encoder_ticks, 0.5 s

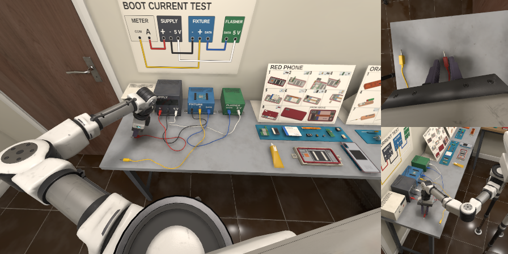R joints -57 93 99 105 -72 -98 -132, 742 142 44, 5 44 -90, 99 -11 0, 24. Torso joints 626. Camera 246 -18 594, 64 -15 -76, -24 -97 0
1400,3111,3173,3241,1234,930,550,24,626

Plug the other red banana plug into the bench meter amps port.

1403,3088,3204,3234,1260,959,541,24,628
